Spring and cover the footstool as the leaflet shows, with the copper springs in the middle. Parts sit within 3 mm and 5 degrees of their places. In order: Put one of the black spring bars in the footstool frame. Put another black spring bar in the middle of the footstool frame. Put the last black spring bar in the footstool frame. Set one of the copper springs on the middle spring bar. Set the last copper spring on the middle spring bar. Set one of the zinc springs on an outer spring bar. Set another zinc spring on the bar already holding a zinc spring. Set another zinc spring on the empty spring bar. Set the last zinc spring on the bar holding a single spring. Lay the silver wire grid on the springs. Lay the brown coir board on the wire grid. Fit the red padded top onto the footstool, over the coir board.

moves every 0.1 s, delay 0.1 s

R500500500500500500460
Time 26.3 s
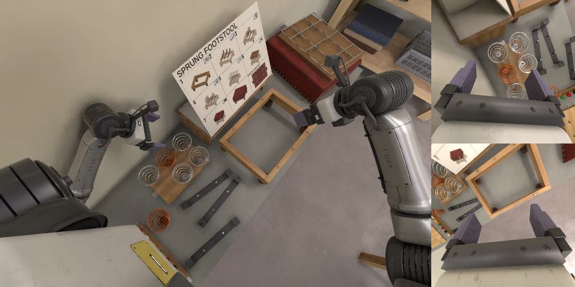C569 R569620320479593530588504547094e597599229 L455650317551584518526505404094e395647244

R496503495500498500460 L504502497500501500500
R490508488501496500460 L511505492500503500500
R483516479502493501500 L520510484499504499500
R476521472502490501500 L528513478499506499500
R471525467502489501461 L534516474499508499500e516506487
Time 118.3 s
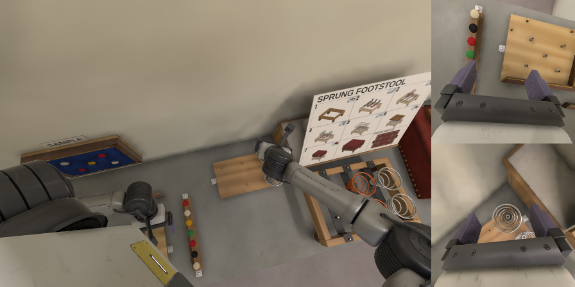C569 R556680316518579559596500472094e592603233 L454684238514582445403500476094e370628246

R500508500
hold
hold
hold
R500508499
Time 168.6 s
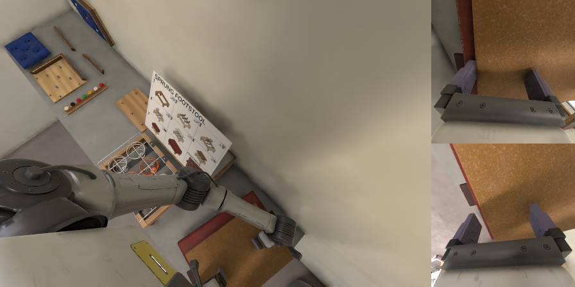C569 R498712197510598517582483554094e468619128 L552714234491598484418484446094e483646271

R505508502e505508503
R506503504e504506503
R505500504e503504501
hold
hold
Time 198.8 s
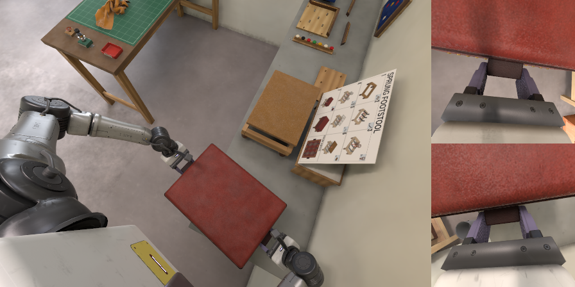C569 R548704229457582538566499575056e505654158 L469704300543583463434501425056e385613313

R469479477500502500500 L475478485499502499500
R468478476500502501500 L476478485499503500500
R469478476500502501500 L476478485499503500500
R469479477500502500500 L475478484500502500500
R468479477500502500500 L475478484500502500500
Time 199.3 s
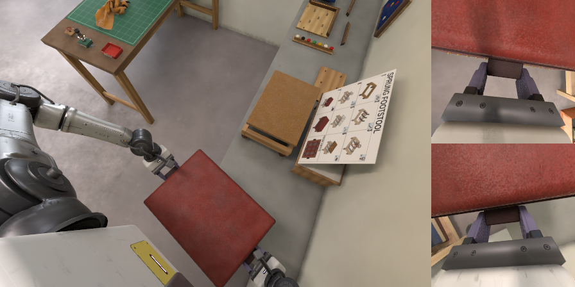C570 R531693216460582540570499571056e485642145 L456692291541582461430501429056e375598314

R468478476500502501500 L476478484499503500500
R469478477500502501500 L476479484
R472481479500502500500e476467477 L478481486500502500500
R476483482e488470470 L482483488500502500500
R483487487500501501500e495478475 L487487491
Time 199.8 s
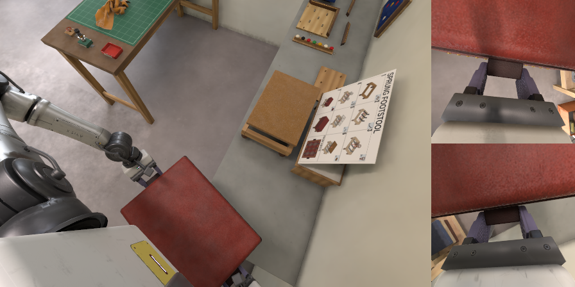C569 R515682204462582542574499568056e471625132 L443681282539582459427501432056e371582315

R489491492 L492491494499501500500
R494496497 L496496499
R499498499 L499498500
hold
hold
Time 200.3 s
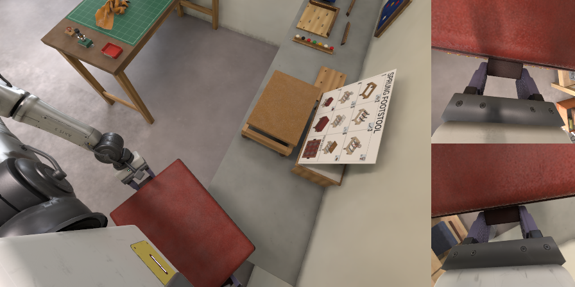C569 R511679201462582542574500567056e469621129 L440678280538582458426500433056e370579315

hold
B502500498
B506501493
L501499501 B511503488
B516505484
B521506480
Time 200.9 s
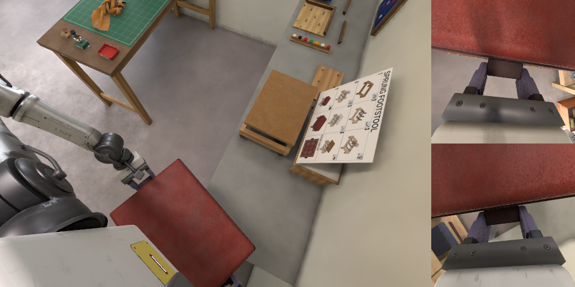C570 R511679201462582542574500567056e469621130 L440679280538582458426500433056e371579317

B525507475
B529509471
B533511467
B537513463
B541515459
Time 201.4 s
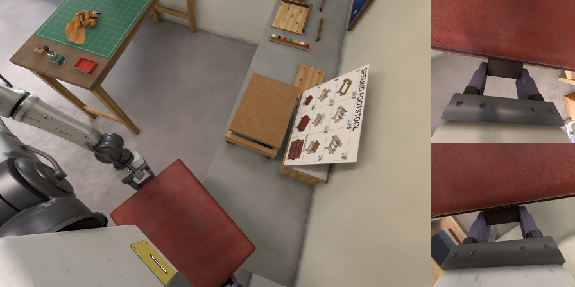C570 R511679201462582542574500567056e469621131 L440679280538582458426500433056e373579319

B544519456
B547522454
R499499501501499501500 B551525450
B553529447
B555533445
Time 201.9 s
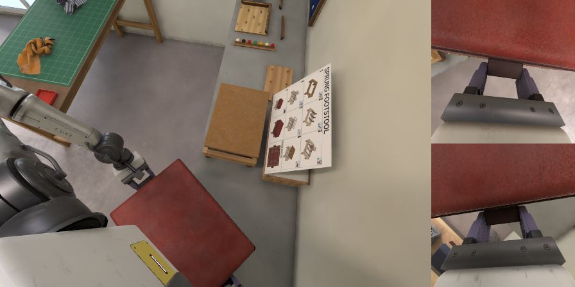C570 R511679201462582543574500567056e468621132 L440679280538582458426500433056e373579321

B556537443
B556541442
B556544441
B556547439
B554551439
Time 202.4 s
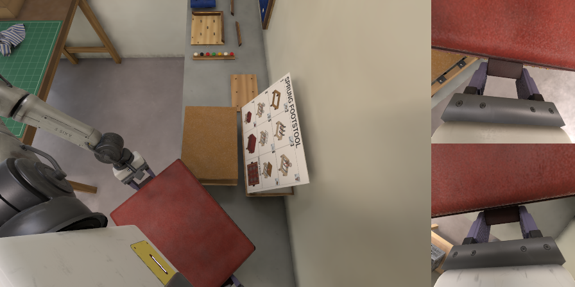C570 R511679201462582543574500567056e467621133 L440679280538582458426500433056e373579322

B551554439
B549555439
B545556440
B541558441
B538558442
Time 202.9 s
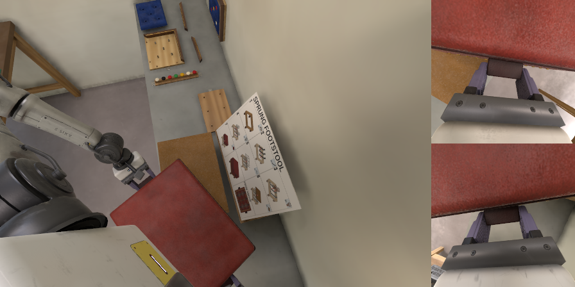C569 R511679201462582543574500567056e467621133 L440679280538582458426500433056e371579321

B535558443
B530557445
B526554447
B523552449
B519550452
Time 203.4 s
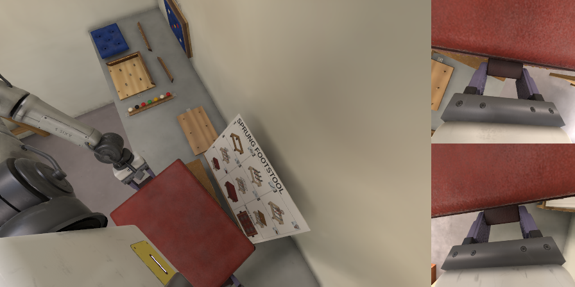C569 R511679201462582543574500567056e467621132 L440679280538582458426500433056e371579320

B516547456
B513542460
B510538463
B508535466
B507531471
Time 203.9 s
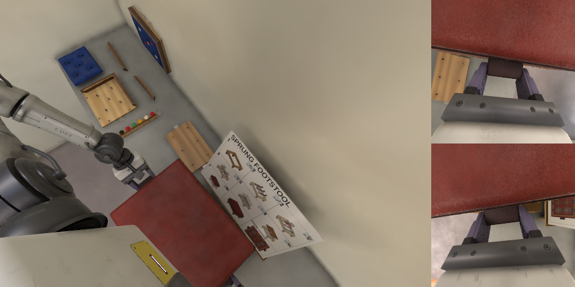C569 R511679201462582543574500567056e467621130 L440679280538582458426500433056e370579318

B505525475
B503520479
B502516484
B501512489
B501507493
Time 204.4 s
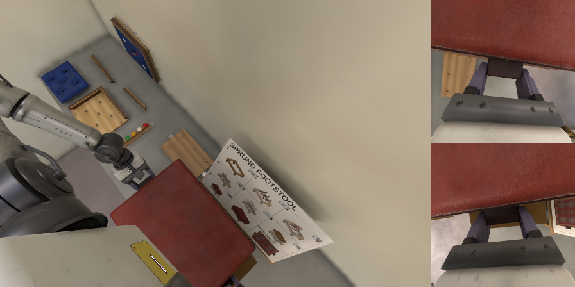C569 R511679201462582543574500567056e469621129 L440679280538582458426500433056e370579316

hold
hold
R500499499500499500500
hold
hold
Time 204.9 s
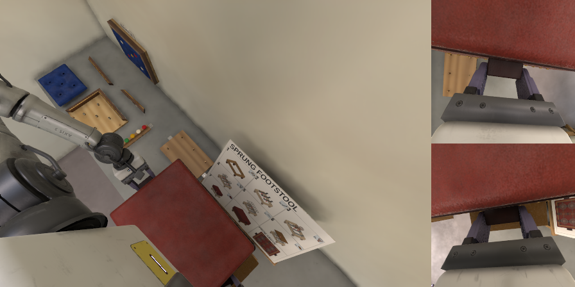C570 R511679201462582543574500567056e470621129 L440679280538582458426500433056e370579315

hold
hold
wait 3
R506499493 L506499494
R513500485 L514499486
R520500476500500500500 L522500478
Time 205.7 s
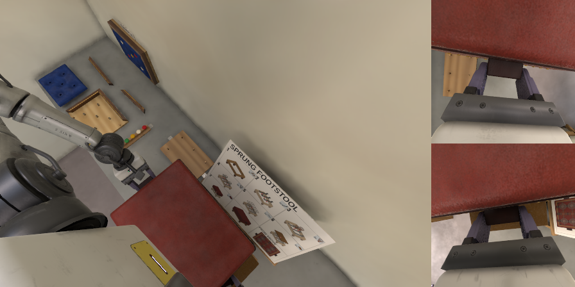C569 R512679200461581543574500567056e472621126 L442679279538582458426500433056e370582314

R524501471 L526501473499501500500
R525503470 L527503472
R524507472 L525506473
R516519481499499499500 L516517482499500499500
R508530491 L508529492
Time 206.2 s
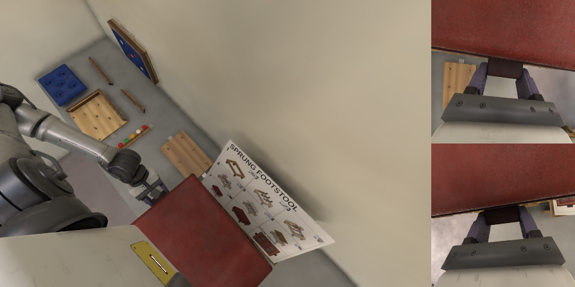C570 R525682185461581544575500566056e481621118 L455682265537583458425500434056e373602308

R502535498 L502534499
R500535499 L500533500
R500531499 L500530500
R500525499 L500524500
R500519500 L500518501
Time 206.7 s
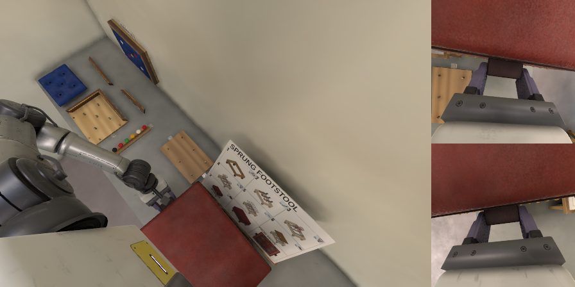C570 R526700184462581544575500566056e484627121 L456700264538582457425500434056e377613304

R499515500 L500514501
R500512500 L500512501
R500509499 L500509500
R500504499 L500505500
hold
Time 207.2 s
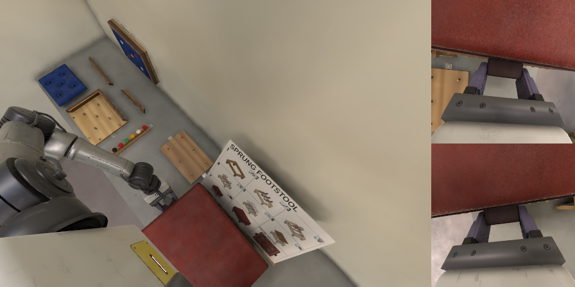C569 R526707184462581544575500566056e485629123 L456707264538582457425500434056e379617303

hold
R500499500
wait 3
L500500500
hold
hold
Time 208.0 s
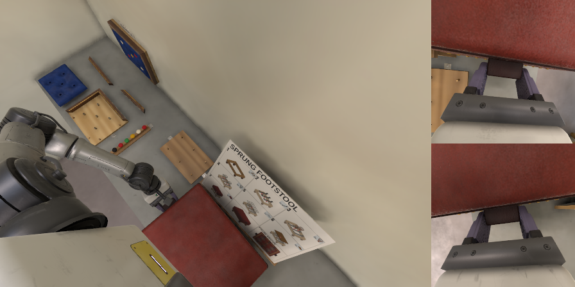C569 R526707184462582544575500566056e485629123 L456707264538582457425500434056e379617303

hold
R500503500 L500503501
R500507500 L500507501
R500508500 L500507501
R500506500 L500505500
L500502500
